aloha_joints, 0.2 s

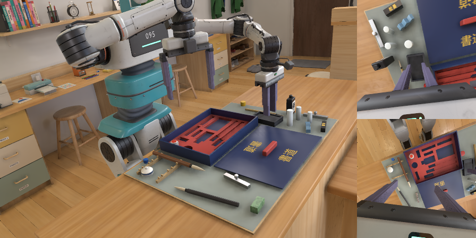R joints 105 33 -84 102 -75 101 -80, 423 -123 254, -1 0 -100, 48 88 0, 128. L joints 83 41 -91 87 85 -84 40, 514 229 57, -1 0 -100, -10 -99 0, 36. Torso joints 359. Base. Camera 1000 -792 554, -64 66 -41, 75 65 -14
[1.443, 0.717, -1.593, 1.516, 1.485, -1.464, 0.700, 0.28, 1.824, 0.583, -1.469, 1.787, -1.303, 1.756, -1.405, 1.00, 0.359, 0.000, 0.000, 0.000]

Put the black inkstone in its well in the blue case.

[1.435, 0.717, -1.596, 1.515, 1.473, -1.453, 0.699, 0.28, 1.824, 0.583, -1.469, 1.787, -1.303, 1.756, -1.404, 1.00, 0.359, 0.000, 0.000, 0.000]
